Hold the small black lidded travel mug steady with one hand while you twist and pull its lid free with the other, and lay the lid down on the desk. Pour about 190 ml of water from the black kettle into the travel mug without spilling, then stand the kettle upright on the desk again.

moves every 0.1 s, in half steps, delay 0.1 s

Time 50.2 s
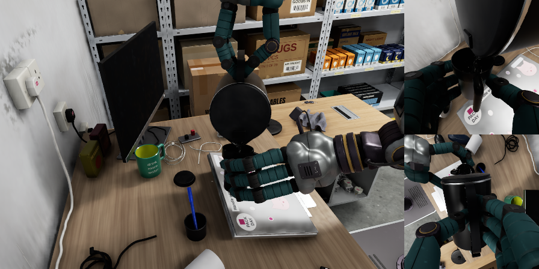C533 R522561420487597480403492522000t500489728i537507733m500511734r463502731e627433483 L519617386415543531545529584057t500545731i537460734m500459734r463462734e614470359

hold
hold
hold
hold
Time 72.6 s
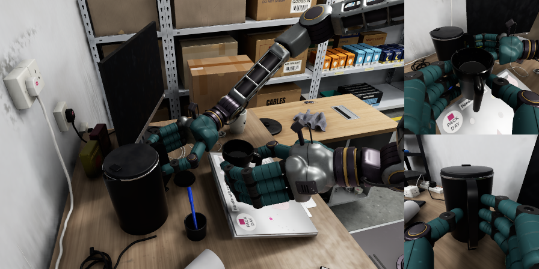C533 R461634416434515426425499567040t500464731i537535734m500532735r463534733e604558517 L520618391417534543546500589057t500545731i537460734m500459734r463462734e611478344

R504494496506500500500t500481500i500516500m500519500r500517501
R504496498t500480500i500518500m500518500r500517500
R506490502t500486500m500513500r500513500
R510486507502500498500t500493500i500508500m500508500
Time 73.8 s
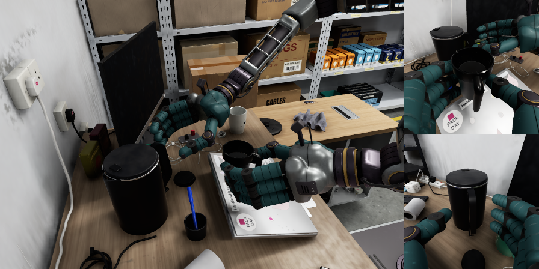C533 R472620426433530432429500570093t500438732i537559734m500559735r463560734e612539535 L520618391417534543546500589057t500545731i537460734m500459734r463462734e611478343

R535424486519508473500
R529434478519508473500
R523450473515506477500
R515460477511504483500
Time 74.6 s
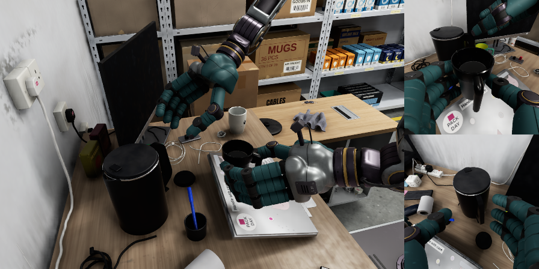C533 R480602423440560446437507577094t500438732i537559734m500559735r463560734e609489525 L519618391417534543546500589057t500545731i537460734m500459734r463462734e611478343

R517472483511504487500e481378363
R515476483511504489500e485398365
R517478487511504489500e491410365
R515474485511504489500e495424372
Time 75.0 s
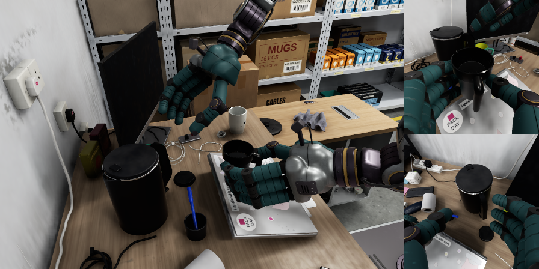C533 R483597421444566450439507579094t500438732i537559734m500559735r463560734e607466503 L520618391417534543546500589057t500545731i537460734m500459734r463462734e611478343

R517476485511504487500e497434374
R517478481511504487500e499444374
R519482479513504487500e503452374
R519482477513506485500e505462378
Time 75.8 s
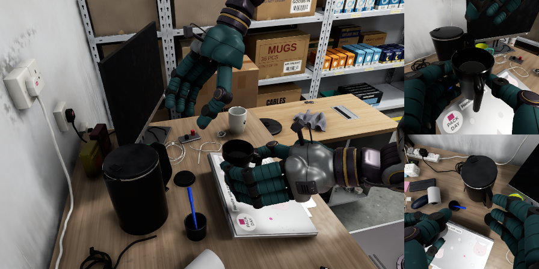C533 R490588415455582464447508584094t500438732i537559734m500559735r463560734e612443462 L519618391417534543546500589057t500545731i537460734m500459734r463462734e611478344

R536484460517508477500e513494378
R547486452521510473500e511502374
R555490445524510469500e511512368
R561496439526510467500e509524364
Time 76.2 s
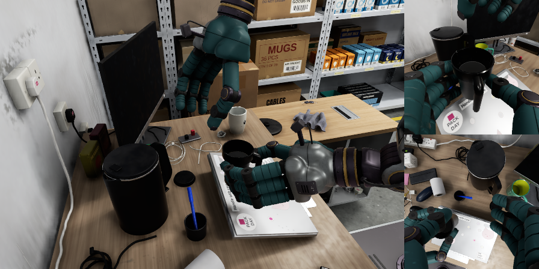C533 R498585408468591475454508589094t500438732i537559734m500560735r463560734e616439441 L519618391417534543546500589057t500545731i537460734m500459734r463462734e611478343

R561500437526510467500e503538368
R561500439524510469500e500546380
R559502445522508471500
R553504453519506475500
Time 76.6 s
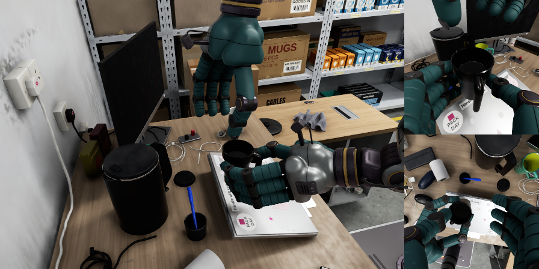C533 R511583397487599492464503593094t500438732i537559734m500560735r463560734e620442418 L519618391417534544546500589057t500545731i537460734m500459734r463462734e611478344

R540504464515504479500
R527504475509502484500
R517506487505500490500
hold
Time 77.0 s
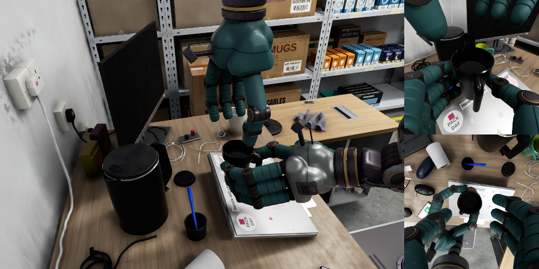C533 R518583391499600501468499595094t500438732i537559734m500559735r463560734e620448406 L520618390417534543546500589057t500545731i537460734m500459734r463462734e611478344

R504502498
hold
hold
hold
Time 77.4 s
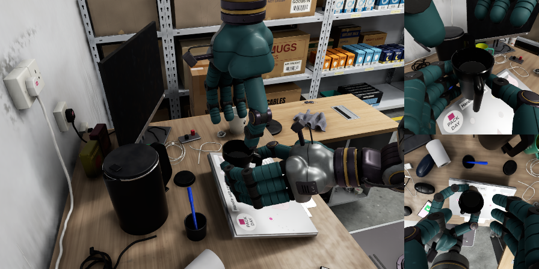C533 R518584390501600501467499594094t500438732i537559734m500559735r463560734e619450405 L520618391417534543546500589057t500545731i537460734m500459734r463462734e611478344

hold
R502498502
R502500504
hold
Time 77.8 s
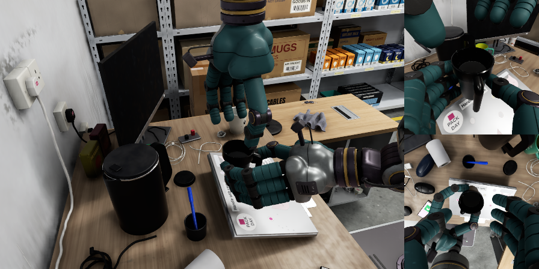C533 R518584390501600501467499594094t500438732i537559734m500559735r463560734e619450405 L520618391417534543546500589057t500545731i537460734m500459734r463462734e611478344

hold
hold
R502500500t500502500i500498500m500498500r500498500
R502508500t500503500i500499500r500499500
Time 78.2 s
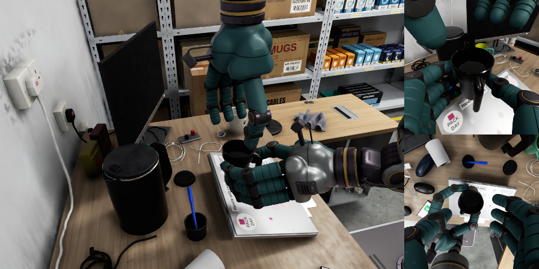C533 R518585391501600501467499594094t500438732i537559734m500559735r463560734e619450405 L520618391417534543546500589057t500545731i537460734m500459734r463462734e611478344

R502520500t500509499i500496500m500495500r500496500
R502530500t500503500i500498500m500498500r500498500
R502540498t500499500i500499500m500501500r500499500
R500544498498500502500i500501500m500502500
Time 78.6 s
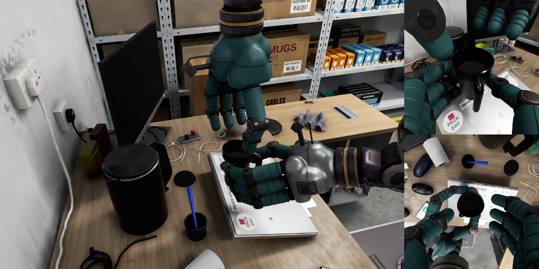C533 R518589391501600501467499594085t500443731i537557735m500556735r463557734e617452404 L520618391417534543546500589057t500545731i537460734m500459734r463462734e611478344

R500542498
R502534502
R502522502
R502510500498502502500
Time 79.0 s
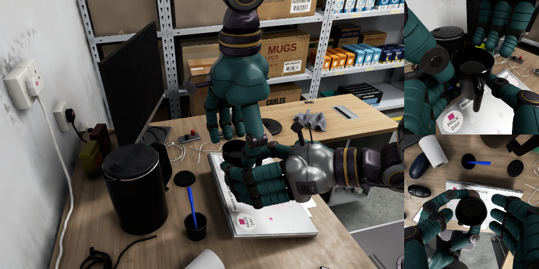C533 R518599390501600501467500594089t500440732i537557734m500558735r463557734e614456403 L520618391417534543546500589057t500545731i537460734m500459734r463462734e611478344

R502502498
hold
hold
hold
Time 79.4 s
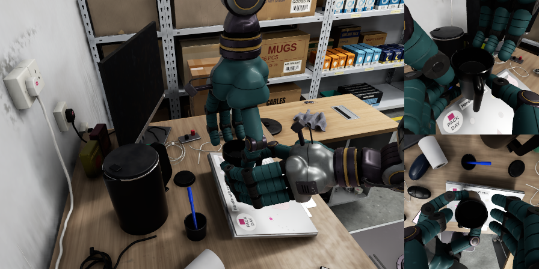C533 R518601390500600500468500595089t500440732i537557734m500558735r463557734e614457404 L520618391417534543546500589057t500545731i537460734m500459734r463462734e611478344

hold
hold
R502494500
hold
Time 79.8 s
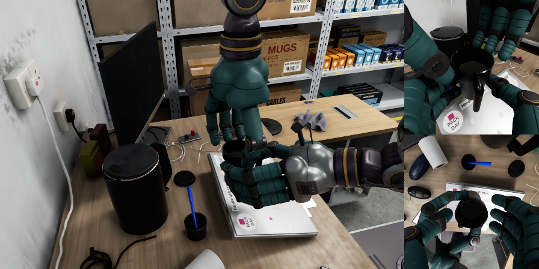C533 R518601390500600500468500595089t500440732i537557734m500558735r463557734e614457404 L520618391417534543546500589057t500545731i537460734m500459734r463462734e611478344

hold
hold
Rt500503500i500497500m500497500r500497500
Rt500505500i500495500m500495500r500495500
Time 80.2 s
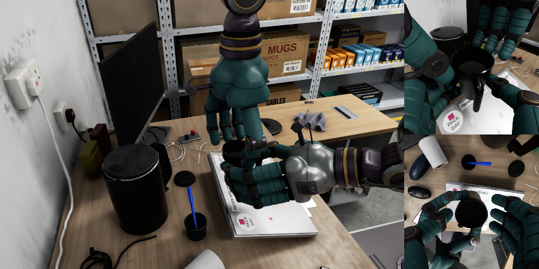C533 R517600390500600500468500595089t500440732i537557734m500558735r463557734e614457404 L520618391417534543546500589057t500545731i537460734m500459734r463462734e611478344

hold
Rt500505500i500495500m500495500r500495500
Rt500505500i500495500m500495500r500495500
Rt500505500i500495500m500495500r500495500
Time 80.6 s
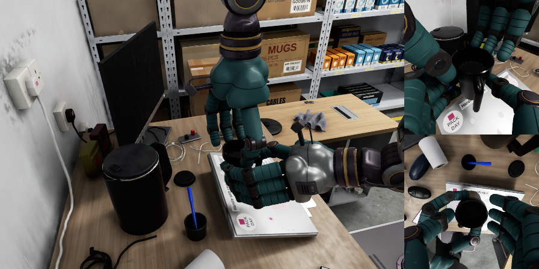C533 R517600390500600500468500595079t500445732i537552735m500552735r463552734e614457404 L520618391417534543546500589057t500545731i537460734m500459734r463462734e611478344

Rt500500501i500495500m500495500r500495500
Rt500499500i500495500m500500499r500495500
Ri500495500r500495500
Ri500495500r500495500
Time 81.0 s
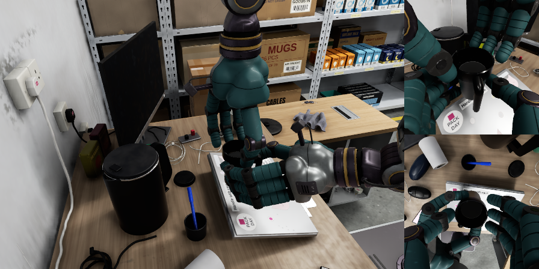C533 R517600390500600500468500595077t500446732i537547735m500551735r463547735e614457404 L520618391417534543546500589057t500545731i537460734m500459734r463462734e611478344

Ri500495500r500495500
Ri500495500m500500501r500495500
Ri500495500r500495500
Ri500495500r500495500
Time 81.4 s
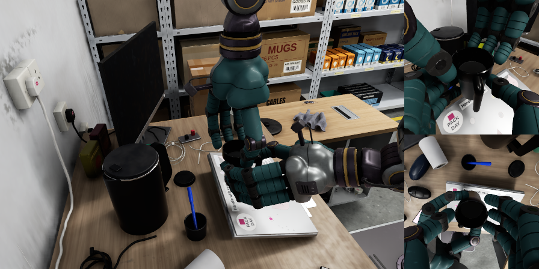C533 R517600390500600500468500595079t500445732i537540735m500552734r463540734e614457404 L520618391417534543546500589057t500545731i537460734m500459734r463462734e611478344

Ri500495500r500495500
Ri500495500r500500501
Ri500495500r500501500
Ri500495500
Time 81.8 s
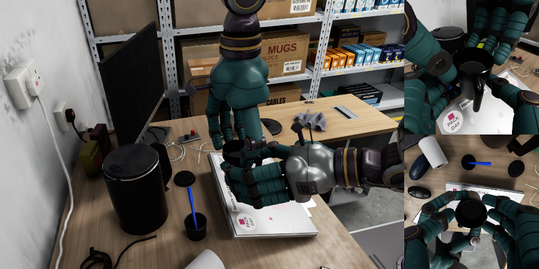C533 R517600390500600500468500595079t500445732i537535735m500552735r463538735e614457404 L520618391417534543546500589057t500545731i537460734m500459734r463462734e611478343

Ri500495500
Ri500495500
Rt500507499i500497499m500496499r500496499
Rt500523495i500491497m500488498r500488497
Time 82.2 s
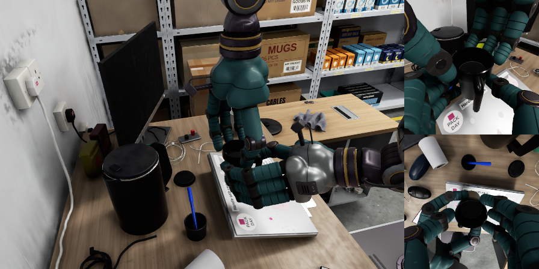C533 R517600390500600500468500595079t500445732i537531735m500552735r463539735e614457404 L520618391417534543546500589057t500545731i537460734m500459734r463462734e611478344

R504496500t500536490i500484494m500481496r500481495
Rt500538488i500481493m500480495r500480494
Rt500539488i500479493m500477495r500478494
Rt500538488
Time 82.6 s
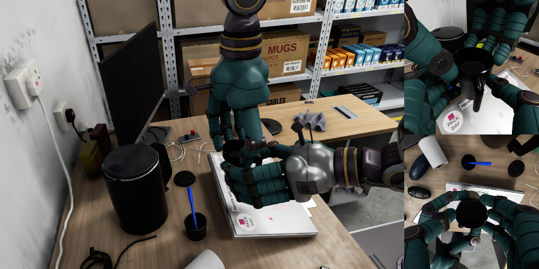C533 R518601390500600500468500595072t500449731i537530734m500550734r463536734e614457404 L520618391417534543546500589057t500545731i537460734m500459734r463462734e611478344

hold
hold
Lt500481495i500509498m500511497r500511497
Lt500499500i500501500m500501500r500501500
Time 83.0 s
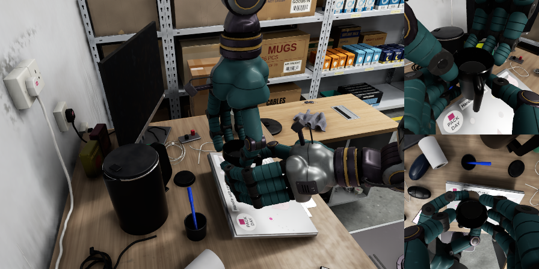C533 R518601390500600500468500595072t500449731i537529734m500550734r463536734e614457403 L520618391417534543546500589057t500545731i537460734m500459734r463462734e611478344

Lt500501500i500499500m500499500r500499500
Lt500501500i500498500m500498500r500498500
Lt500501500i500498500m500498500r500498500
Lt500502500i500497500m500497500r500497500
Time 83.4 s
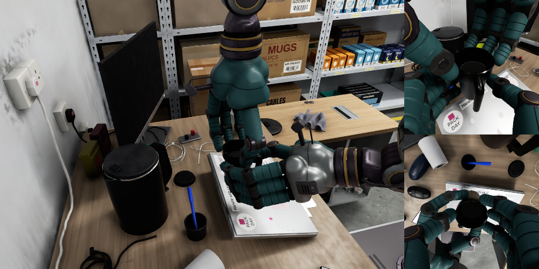C533 R518601390500600500468500595072t500449731i537529734m500550734r463536734e614457404 L520618391417534543546500589062t500548731i537458734m500457734r463460734e611478344

Lt500509500i500490500m500491500r500487500
Lt500515500i500487500m500487500r500484500
Lt500511500i500489500
Lt500505500
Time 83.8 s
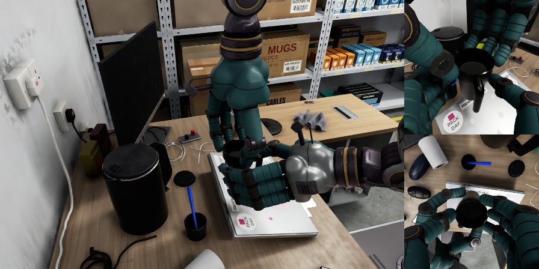C533 R518601390500600500468500595072t500449731i537529734m500550734r463536734e614457404 L520617391417534543546500589076t500555731i537450734m500450734r463450735e611478344

hold
hold
hold
hold
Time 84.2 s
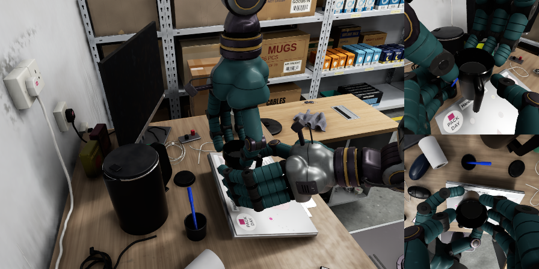C533 R518601390500600500468500595072t500449731i537529734m500550734r463536734e614457404 L520618391417534543546500589088t500560731i537444734m500444734r463443734e611478344

hold
hold
hold
hold
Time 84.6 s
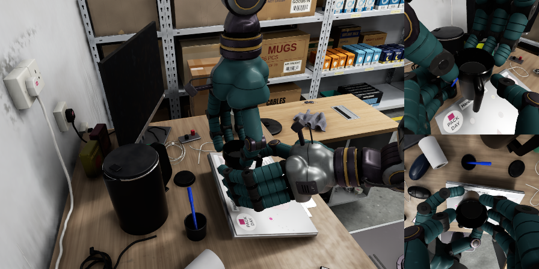C533 R518601390500600500468500595072t500449731i537529734m500550734r463536734e614457404 L520618391417534543546500589088t500560731i537444734m500444734r463443734e611478344

L504496500
L508498496
L516498493
L527498487
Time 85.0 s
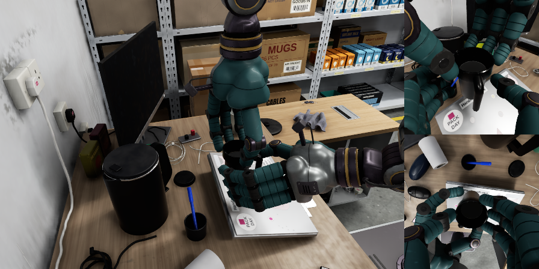C533 R518601390500600500468500595072t500449731i537529734m500550734r463536734e614457404 L520618390417534543546500589088t500560731i537444734m500444734r463443734e611478343

L537498484
L545500478e499506488
R504494504 L549502477
R503494510 L551502477
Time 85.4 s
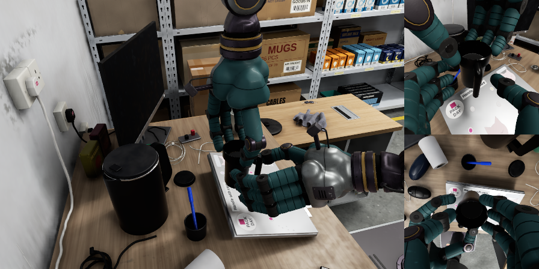C533 R518601390500600500468500595072t500449731i537529734m500550734r463536734e614457404 L527618387417535543546500589088t500560731i537444734m500444734r463443734e612477341

R505494520 L555502475
R507494526 L558500473
R510494539 L564494469e503504476
R511494549500498500500 L572486466e507498474
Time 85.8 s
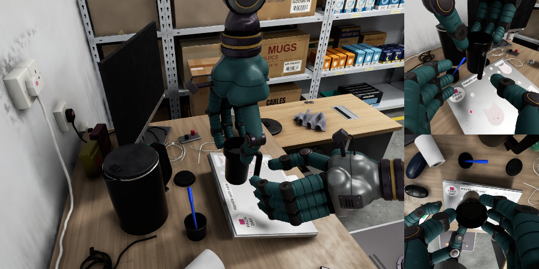C533 R518601393500600500468500595072t500449731i537529734m500550734r463536734e614455405 L538619381417534543546500589088t500560731i537444734m500444734r463443734e613477336

R513494563500494500500 L578478462e512492467
R514492569500490500500 L582472460e516488461
R516494575500482500500 L576470464e516488463
R516494573500472500500 L564474469e514490469
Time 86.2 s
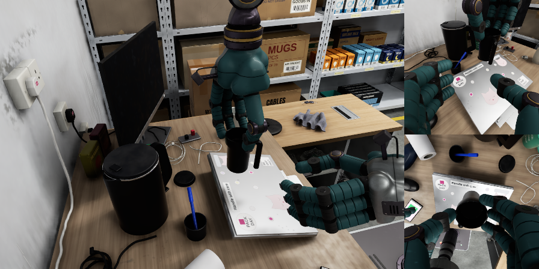C533 R521601407499600500462500593072t500449731i537529734m500550734r463536734e614451412 L556615372417535543546500589088t500560731i537444734m500444734r463443734e616474330

R514494575502466500500 L547480478
R514494575502462498500 L531488488
R514494575502462498500 L516492493
R516494573500462498500
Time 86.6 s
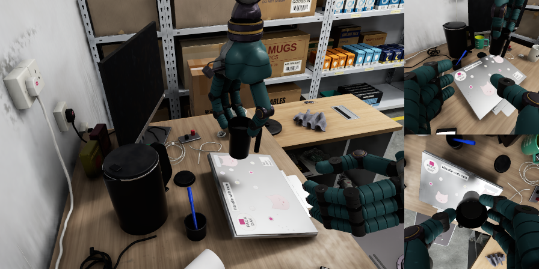C533 R523601421499600500443499582072t500449731i537529734m500550734r463536734e613446423 L564611368417535543546500589088t500560731i537444734m500444734r463443734e618472325

R516494573500462498500
R516492573500464500500
R516492573500464500500
R516494573500462498500
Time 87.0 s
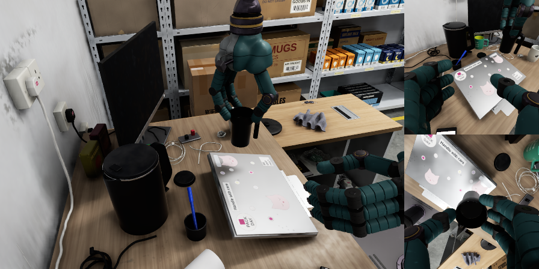C533 R526601438499600500420499559072t500449731i537529734m500550734r463536734e613443436 L565611368417534543546500589088t500560731i537444734m500444734r463443734e618472324

R514494575502462498500i500481494r500478493
R514494573500464500500
R516494573500464500500
R516494573500462500500
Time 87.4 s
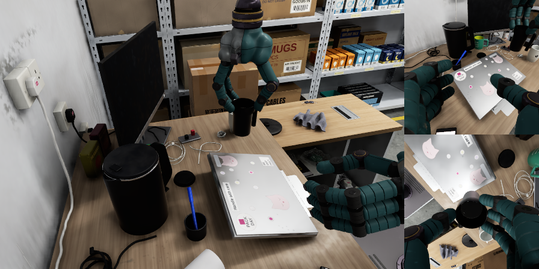C533 R529601453499600500406499534072t500449731i537529734m500550734r463536734e614440449 L565611368417534544546500589088t500560731i537444734m500444734r463443734e618472324

R516496571502462500500
R514504567502464500500
R515516559502464498500e486514535
R512528547500462498500e480522529
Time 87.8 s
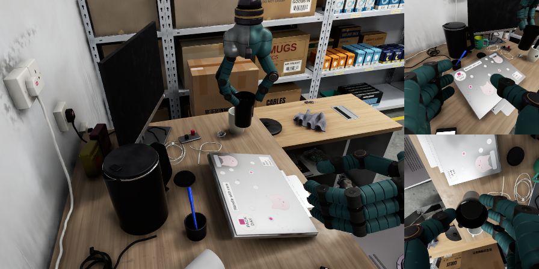C533 R531602468499600500400499506072t500449731i537529734m500550734r463536734e615439461 L565611368417534544546500589088t500560731i537444734m500444734r463443734e618472324

R508540532500462500500e477528525
R505546518500464500500e475532521
R504546506502464500500e473532517
R504544500502462502500e473532513
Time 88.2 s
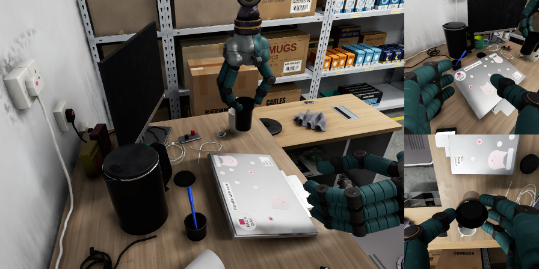C533 R532611474500600499402500481072t500449731i537529734m500550734r463536734e612444468 L565611368417534543546500589088t500560731i537444734m500444734r463443734e618472324

R504546498500462502500
R504544498500462502500
R502546498500462502500
R502544498500462502500
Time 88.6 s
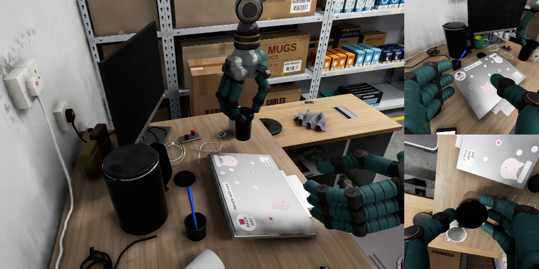C533 R533623474500600500413500451072t500449731i537529734m500550734r463536734e607450472 L565611368417534543546500589088t500560731i537444734m500444734r463443734e618472324

R502546500500466502500
R502544498500472502500
R504536498500480502500
R504522500502490502500
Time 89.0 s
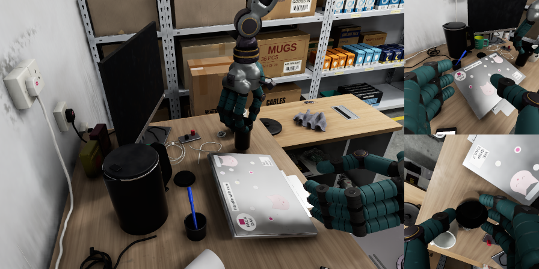C533 R532634474500600499427500432072t500449731i537529734m500550734r463536734e602458475 L565611368417534543546500589088t500560731i537444734m500444734r463443734e618472324

R502508498500496502500
R502502496
R502502498
R502500500
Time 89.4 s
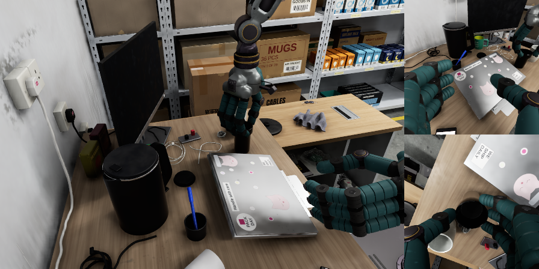C533 R533637474500600499429499429072t500449731i537529734m500550734r463536734e600460476 L565611368417534543546500589088t500560731i537444734m500444734r463443734e618472324

R502498500
hold
hold
hold
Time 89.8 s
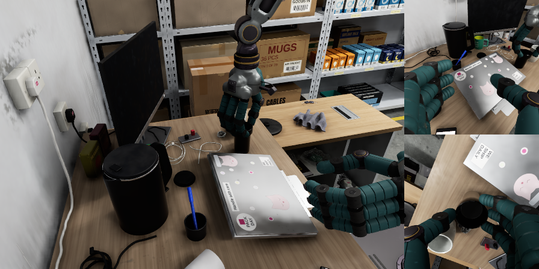C533 R532638474500600499429499429072t500449731i537529734m500550734r463536734e600461476 L565611368417534543546500589088t500560731i537444734m500444734r463443734e618472324

hold
hold
L502498498
hold
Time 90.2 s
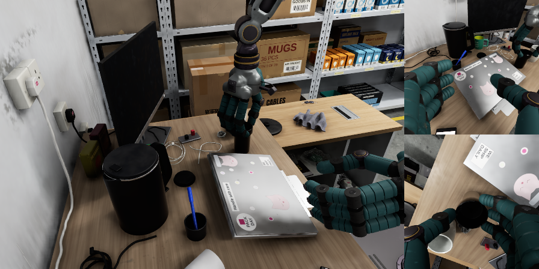C533 R532638474500600499429499429072t500449731i537529734m500550734r463536734e600461476 L565611368417534543546500589088t500560731i537444734m500444734r463443734e618472324

hold
hold
Rt500519496i500490497m500489498r500488497
Rt500499500i500499500m500499500r500499500
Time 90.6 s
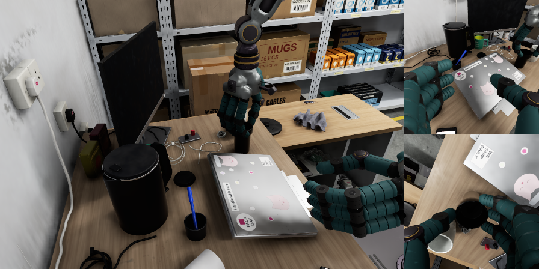C533 R532638474500600499429499429072t500449731i537529734m500550734r463536734e600461476 L565611368417534544546500589088t500560731i537444734m500444734r463443734e618472324

Ri500501500m500501500r500501500
Rt500499500i500502500m500502500r500502500
Rt500499500i500503500m500503500r500503500
Rt500498500i500503500m500503500r500503500
